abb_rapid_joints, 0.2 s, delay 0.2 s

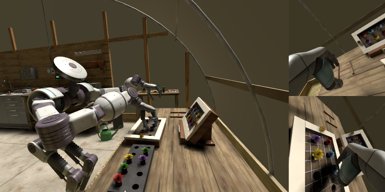R joints 120 41 -79 111 56 -73 23, 790 -69 83, 24 -26 -94, 74 67 0, 28, tips 22 25 153, 22 92 155, 9 54 91. L joints 111 66 -58 121 45 -80 60, 775 332 196, 34 6 -94, -93 -16 -34, 50, tips 21 -23 154, 33 -93 154, 9 -93 154. Torso joints 292. Base. Camera 950 -925 445, -22 96 -18, 98 21 -6
T_ROB_R: MoveAbsJ [120.3,41.2,-78.6,111.3,55.7,-73.4,23.0], vmax, fine, tool0;
T_ROB_R: g_MoveTo 27.8;
T_ROB_R: Set_thumb [21.9,24.5,153.1];
T_ROB_R: Set_index [21.8,91.8,154.8];
T_ROB_R: Set_middle [9.0,53.8,91.5];
T_ROB_L: MoveAbsJ [111.1,66.4,-58.3,121.1,44.9,-79.7,59.8], vmax, fine, tool0;
T_ROB_L: g_MoveTo 50.1;
T_ROB_L: Set_thumb [20.9,-22.8,153.5];
T_ROB_L: Set_index [33.4,-93.4,154.4];
T_ROB_L: Set_middle [9.1,-93.1,154.5];
Set_torso [292.3];
Set_base [0.0,0.0,0.0];

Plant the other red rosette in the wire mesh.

T_ROB_R: MoveAbsJ [122.5,45.5,-75.6,112.1,61.4,-74.6,18.6], vmax, fine, tool0;
T_ROB_R: g_MoveTo 37.0;
T_ROB_R: Set_thumb [21.9,18.2,153.1];
T_ROB_R: Set_index [21.8,98.0,154.8];
T_ROB_R: Set_middle [9.0,54.8,92.5];
T_ROB_L: MoveAbsJ [111.2,66.3,-58.3,121.1,44.9,-79.9,59.8], vmax, fine, tool0;
T_ROB_L: g_MoveTo 50.3;
T_ROB_L: Set_thumb [21.1,-22.6,153.6];
T_ROB_L: Set_index [33.3,-93.5,154.3];
T_ROB_L: Set_middle [9.0,-93.7,154.4];
